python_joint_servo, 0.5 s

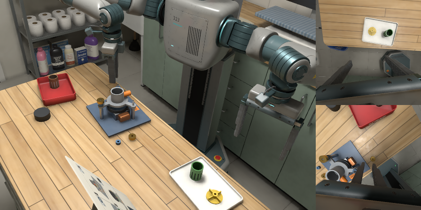R joints 109 33 -95 124 -75 86 -31, 468 -105 95, 0 0 -100, -86 -51 0, 29. L joints 111 75 -88 102 100 -110 29, 500 519 168, 0 0 -100, 0 -100 0, 128. Torso joints 619. Camera 1188 658 777, -63 -47 -62, -63 78 5
right.servo_j([1.896, 0.569, -1.661, 2.156, -1.303, 1.492, -0.543])
right.gripper.move(0.029)
left.servo_j([1.932, 1.301, -1.535, 1.776, 1.752, -1.919, 0.509])
left.gripper.move(0.128)
torso.move(0.619)

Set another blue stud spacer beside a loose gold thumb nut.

right.servo_j([2.007, 0.432, -1.715, 1.984, -1.196, 1.455, 0.280])
left.servo_j([1.931, 1.301, -1.535, 1.779, 1.752, -1.918, 0.511])
